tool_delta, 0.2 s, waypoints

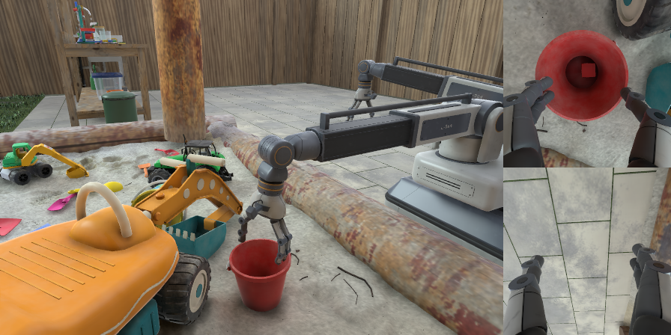R 547 333 1606, 0 100 0, -91 0 -42, 126, tips 0 -75 146, 12 74 147, -12 74 147. L 25 462 680, -12 99 -5, -80 -7 60, 100, tips 0 59 145, 12 -58 147, -12 -58 147. Camera 601, 0 35 94, 100 0 0

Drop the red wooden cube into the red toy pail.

R500500500 L500500499500500500501t500500500i500500500m500500500
